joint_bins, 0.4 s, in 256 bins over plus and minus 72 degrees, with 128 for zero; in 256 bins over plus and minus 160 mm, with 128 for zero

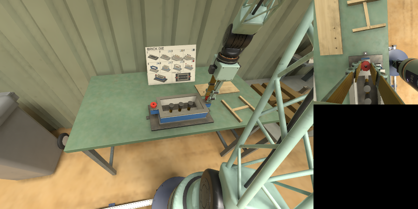R joints 25 17 130 0 32 78, 506 -225 144, 0 0 -100, -97 23 0, 36. Torso joints 70. Base. Head -11 48. Camera 57 195 648, 66 -13 -74, -19 -98 0

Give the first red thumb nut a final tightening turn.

128 128 128 128 128 167 37 128 128 128 128 128 128
